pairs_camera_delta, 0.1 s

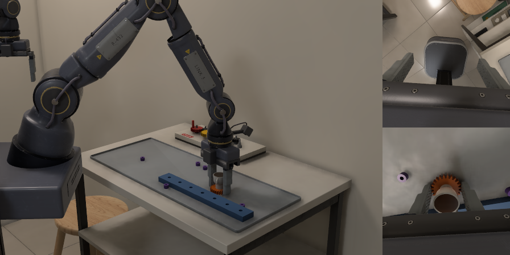R 77 158 1382, 1 95 32, 58 26 -77, 51. L -569 -159 1638, 1 95 32, 100 -2 3, 110. Base. Camera 615, -1 -95 -32

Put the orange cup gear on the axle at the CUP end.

R: position x=+0 y=+0 z=+0 rotation rx=-0.1 ry=+0.0 rz=+0.0 grip=-10 | L: position x=+0 y=+0 z=+0 rotation rx=+0.1 ry=+0.0 rz=+0.0 | base forward=+0 left=+0 turn_left=+0.0
